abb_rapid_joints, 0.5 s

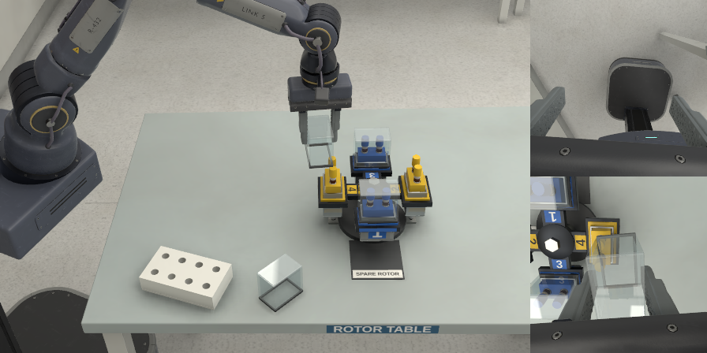R joints 40 27 -35 71 9 68 77, 269 -669 220, -1 1 -100, -52 86 1, 45. L joints -20 15 -4 90 -18 82 19, 434 186 362, 0 0 -100, 0 -100 0, 110. Torso joints 564. Base. Camera -719 -1106 1015, 67 38 -64, 45 -89 -5
T_ROB_R: MoveAbsJ [39.8,27.0,-35.4,70.9,8.9,68.0,77.4], vmax, fine, tool0;
T_ROB_R: g_MoveTo 45.1;
T_ROB_L: MoveAbsJ [-19.6,14.6,-4.4,89.7,-18.4,81.6,18.9], vmax, fine, tool0;
T_ROB_L: g_MoveTo 110.0;
Set_torso [563.6];
Set_base [0.0,0.0,0.0];

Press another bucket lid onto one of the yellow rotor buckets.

T_ROB_R: MoveAbsJ [43.5,34.4,-35.0,65.5,13.3,66.5,81.8], vmax, fine, tool0;
T_ROB_R: g_MoveTo 34.1;
Set_base [0.1,-0.1,0.0];
